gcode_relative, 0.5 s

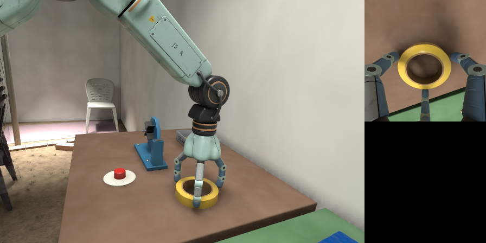R 540 -16 27, 0 0 -100, 43 -90 0, 115, tips 0 -67 147, 57 33 147, -55 32 146. Base. Camera 257 -418 327, 47 85 -25, 88 -46 8

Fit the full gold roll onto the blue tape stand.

G91 G1 X0.4 Y-0.3 Z-7.6 A0.0 B0.0 C0.0 S89.1
M100 (thumb) 0.0 28.9 -1.1
M100 (index) -34.8 -20.7 -4.3
M100 (middle) 34.5 -19.6 -5.0
